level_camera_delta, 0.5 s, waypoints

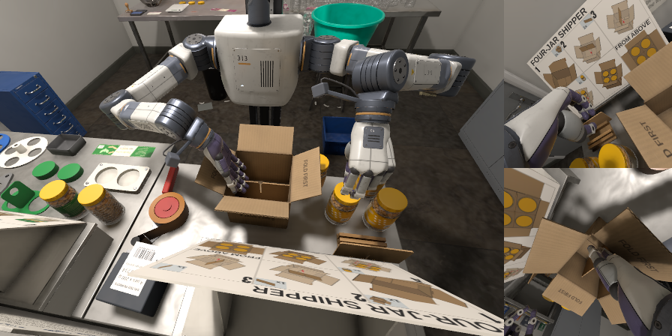R -15 440 368, 98 14 -15, -14 99 2, 30, tips 55 104 75, 27 143 97, 4 153 102, -17 145 98, -40 123 85. L 185 401 279, -1 100 -7, 18 7 98, 11, tips 15 -34 124, 24 -60 125, 6 -60 125, -10 -40 66, -21 -39 59. Base. Camera 635, -4 76 64, 100 5 0

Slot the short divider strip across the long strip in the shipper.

R500500500t500500500i500501499m500499500r500500500l500499501 L594518435501505499499t500500500i500501500m500500500r500500499l500500499 B500500500
